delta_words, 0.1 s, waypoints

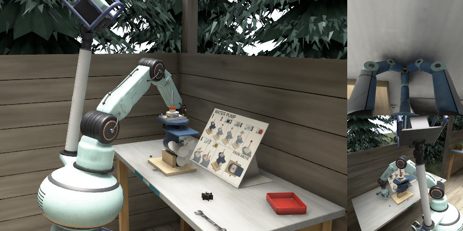R 23 594 1867, 0 100 -1, 100 0 1, 8, tips 0 -12 132, 10 6 132, -10 6 132. Base. Camera 1313, 0 20 98, 100 0 0

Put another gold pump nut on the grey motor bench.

R down 1 tipright 1 open 19t500490501i509506501m492505501 B500500500
